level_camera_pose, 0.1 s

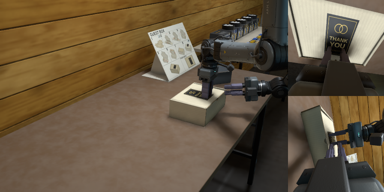R 361 489 1209, -97 13 19, -12 -99 8, 15. L 279 515 1227, 0 100 0, 55 0 84, 30. Base. Camera 611, 0 39 92, 100 -1 0
R590622552403513519488401508015 L570629557500600500555500584030 B500500500

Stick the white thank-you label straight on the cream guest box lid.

L570630557500600500555500583030
